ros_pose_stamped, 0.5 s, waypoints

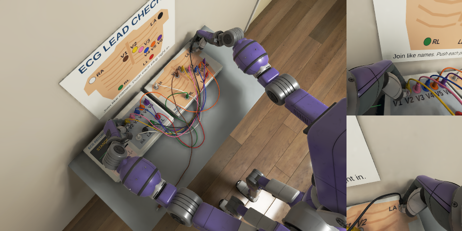R 755 -290 53, 24 54 -81, 88 -47 -5, 2, tips 15 35 124, 16 59 125, 7 45 63, -10 43 56. L 736 186 69, 3 -58 -81, -100 -7 2, 2, tips 16 -34 125, 16 -58 126, 7 -45 63, -10 -43 56. Base. Camera 401 243 1054, 20 -21 -96, -75 -66 -1
right_pose: {position: {x: 0.7549, y: -0.2900, z: 0.0530}, orientation: {x: -0.819, y: -0.482, z: -0.254, w: 0.182}}
right_gripper: {position: 0.0018}
right_thumb: {thumb_x: 0.0148, thumb_y: 0.0350, thumb_z: 0.1235}
right_index: {index_x: 0.0159, index_y: 0.0585, index_z: 0.1251}
right_middle: {middle_x: 0.0068, middle_y: 0.0451, middle_z: 0.0627}
right_ring: {ring_x: -0.0099, ring_y: 0.0434, ring_z: 0.0559}
left_pose: {position: {x: 0.7365, y: 0.1859, z: 0.0687}, orientation: {x: 0.698, y: -0.646, z: 0.219, w: 0.215}}
left_gripper: {position: 0.0025}
left_thumb: {thumb_x: 0.0161, thumb_y: -0.0339, thumb_z: 0.1246}
left_index: {index_x: 0.0163, index_y: -0.0576, index_z: 0.1263}
left_middle: {middle_x: 0.0068, middle_y: -0.0451, middle_z: 0.0626}
left_ring: {ring_x: -0.0099, ring_y: -0.0428, ring_z: 0.0559}
base: {forward: 0.0000, left: 0.0000, turn_left: 0.000}

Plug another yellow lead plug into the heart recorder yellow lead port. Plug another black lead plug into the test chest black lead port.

right_pose: {position: {x: 0.7443, y: -0.3110, z: 0.0736}, orientation: {x: -0.819, y: -0.482, z: -0.253, w: 0.182}}
right_gripper: {position: 0.0038}
right_thumb: {thumb_x: 0.0148, thumb_y: 0.0328, thumb_z: 0.1235}
right_index: {index_x: 0.0150, index_y: 0.0611, index_z: 0.1251}
right_middle: {middle_x: 0.0068, middle_y: 0.0431, middle_z: 0.0667}
right_ring: {ring_x: -0.0099, ring_y: 0.0424, ring_z: 0.0609}
left_pose: {position: {x: 0.7312, y: 0.2085, z: 0.0889}, orientation: {x: 0.700, y: -0.650, z: 0.215, w: 0.206}}
left_gripper: {position: 0.0071}
left_thumb: {thumb_x: 0.0151, thumb_y: -0.0316, thumb_z: 0.1248}
left_index: {index_x: 0.0153, index_y: -0.0631, index_z: 0.1262}
left_middle: {middle_x: 0.0068, middle_y: -0.0441, middle_z: 0.0700}
left_ring: {ring_x: -0.0099, ring_y: -0.0418, ring_z: 0.0609}
base: {forward: 0.0000, left: 0.0001, turn_left: 0.000}
